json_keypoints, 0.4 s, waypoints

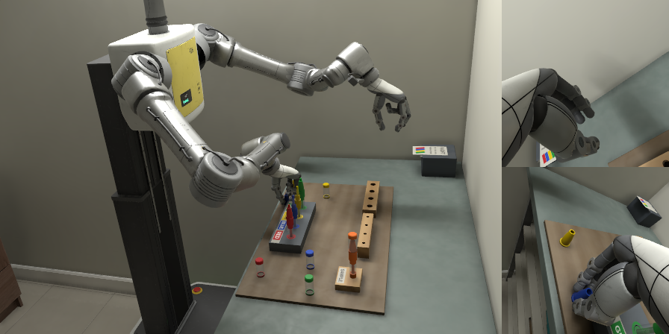R 421 -14 29, 0 0 -100, 65 76 0, 9, tips 16 35 134, 26 59 136, 7 61 135, -11 44 64. L 740 61 258, 0 0 -100, -100 0 0, 28, tips 15 -29 134, 26 -72 136, 7 -73 135, -11 -44 71. Camera 770 -1354 793, -29 86 -42, 95 28 -10
{"right": {"points": [421.3, -13.5, 149.4, 411.6, -25.0, 29.5, 430.6, -2.8, 29.3], "thumb": [15.9, 34.6, 134.2], "index": [25.7, 58.7, 135.6], "middle": [7.1, 61.4, 134.9], "ring": [-10.8, 43.7, 64.4]}, "left": {"points": [740.2, 61.3, 377.9, 716.4, 61.1, 257.9, 764.1, 61.0, 257.9], "thumb": [15.0, -28.7, 134.2], "index": [25.5, -72.3, 135.8], "middle": [6.7, -72.9, 135.5], "ring": [-10.5, -43.7, 70.9]}}

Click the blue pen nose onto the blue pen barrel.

{"right": {"points": [421.6, -13.5, 156.6, 414.7, -21.5, 36.7, 427.8, -6.4, 36.6], "thumb": [15.9, 42.6, 132.2], "index": [24.4, 54.5, 134.4], "middle": [7.0, 58.7, 133.8], "ring": [-10.8, 45.3, 61.3]}, "left": {"points": [740.3, 61.3, 377.9, 716.4, 61.1, 257.9, 764.1, 61.0, 257.9], "thumb": [15.1, -28.4, 134.2], "index": [25.5, -72.2, 135.8], "middle": [6.7, -72.1, 134.9], "ring": [-10.6, -43.8, 70.6]}}
